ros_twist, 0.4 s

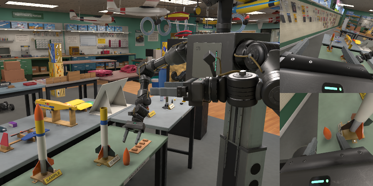R 408 -277 114, 49 61 -62, 78 -63 0, 64. L 482 312 537, 74 -67 -7, -67 -74 -4, 110. Base. Camera 747 910 668, -31 -93 -22, -95 32 0

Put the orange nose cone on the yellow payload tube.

right_twist: {linear: {x: 0.005, y: 0.007, z: -0.009}, angular: {x: 0.00, y: 0.00, z: 0.00}}
right_gripper: {position: 0.064}
left_twist: {linear: {x: 0.000, y: 0.000, z: 0.000}, angular: {x: 0.00, y: 0.00, z: 0.00}}
left_gripper: {position: 0.110}
cmd_vel: {linear: {x: 0.000, y: 0.000}, angular: {z: 0.000}}
